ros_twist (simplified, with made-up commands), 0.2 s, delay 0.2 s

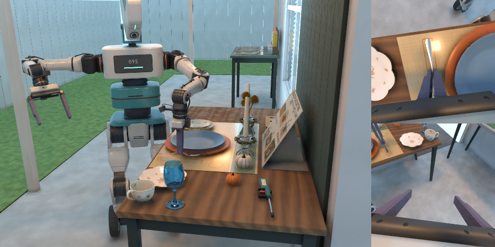R 470 -367 198, 52 33 -79, 53 -85 0, 128. L 596 190 47, -6 -2 -100, -95 32 5, 6. Base. Camera 2140 33 679, -94 11 -31, 13 99 -3

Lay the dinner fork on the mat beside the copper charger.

right_twist: {linear: {x: 0.000, y: 0.000, z: 0.000}, angular: {x: 0.00, y: 0.00, z: 0.00}}
right_gripper: {position: 0.128}
left_twist: {linear: {x: -0.001, y: -0.001, z: -0.041}, angular: {x: 0.00, y: 0.00, z: 0.00}}
left_gripper: {position: 0.000}
cmd_vel: {linear: {x: 0.000, y: 0.000}, angular: {z: 0.00}}
